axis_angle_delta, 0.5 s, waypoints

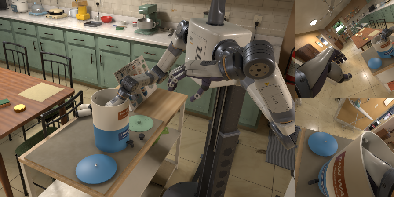R 509 -116 989, 0 1 -100, 98 18 0, 31, tips 15 24 124, 24 70 125, 6 71 125, -10 42 59, -21 41 54. L 394 429 1432, 30 -28 -91, -66 63 -41, 50, tips 15 -14 125, 21 -79 125, 4 -79 125, -13 -80 121, -27 -82 110. Base. Camera 707 1023 1776, -28 -83 -49, -95 31 3

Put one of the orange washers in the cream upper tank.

right position: 0.0 0.0 -0.4; rotation: 0.68 -0.70 -0.21 0.1; gripper: 1.6; thumb: 0.0 0.3 0.0; index: 0.0 -0.2 0.0; middle: 0.0 -0.2 0.0; ring: 0.0 0.0 0.0; little: 0.0 0.0 0.1
left gripper: 5.0; thumb: 0.0 0.0 0.0; index: 0.0 0.0 0.0; middle: 0.0 0.0 0.0; ring: 0.0 0.0 0.0; little: 0.0 0.0 0.0
base: 0.0 0.0 0.0
